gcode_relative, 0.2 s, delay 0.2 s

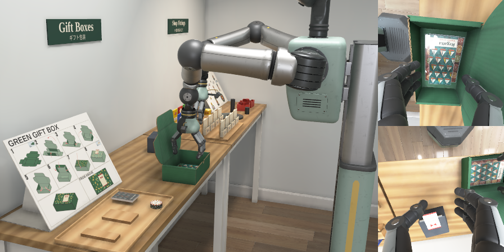R 548 -213 960, 1 8 -100, 0 100 8, 54, tips 0 -37 145, 23 35 147, 0 35 146, -23 35 147. L 521 9 874, 1 0 -100, 100 4 1, 83, tips 0 52 145, 23 -50 146, 0 -49 147, -23 -50 147. Base. Camera -15 1545 1408, 32 -91 -25, -94 -33 2

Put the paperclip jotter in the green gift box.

T1 G91 G1 X0.1 Y0.7 Z0.1 A0.0 B0.0 C0.0 S55.3
T2 G91 G1 X-1.5 Y51.7 Z0.2 A0.0 B0.0 C11.6 S72.5
T2 M100 (index) 0.0 2.4 0.0
T2 M100 (middle) 0.0 1.7 0.0
T2 M100 (ring) 0.0 2.2 0.0
